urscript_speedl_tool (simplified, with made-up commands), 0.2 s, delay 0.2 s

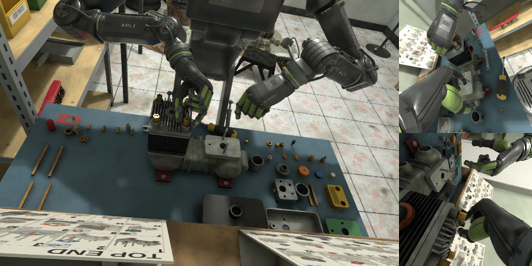R 51 442 430, -21 50 -84, 97 0 -24, 11, tips 16 28 125, 15 65 126, 6 43 74, -10 40 66, -21 39 60. L 233 480 518, 0 100 0, 95 0 30, 39, tips 15 -10 124, 15 -84 125, 7 -43 74, -10 -40 66, -21 -39 60. Base. Camera 662, 13 74 66, 98 -18 0

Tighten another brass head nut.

right: speedl(in_tool([-0.032, -0.014, -0.028, -0.57, 0.07, -0.36]), a=5)
right: rq_move(228)
right: set_thumb([0.000, 0.000, 0.000])
right: set_index([0.000, 0.000, 0.000])
right: set_middle([0.000, 0.000, 0.000])
right: set_ring([0.000, 0.000, 0.000])
right: set_little([0.000, 0.000, 0.000])
left: speedl(in_tool([0.000, 0.002, 0.000, 0.00, 0.00, 0.00]), a=5)
left: rq_move(151)
left: set_thumb([0.000, 0.000, 0.000])
left: set_index([0.000, 0.000, 0.000])
left: set_middle([0.000, 0.000, 0.000])
left: set_ring([0.000, 0.000, 0.000])
left: set_little([0.000, 0.000, 0.000])
set_base([0.000, 0.000, 0.00])
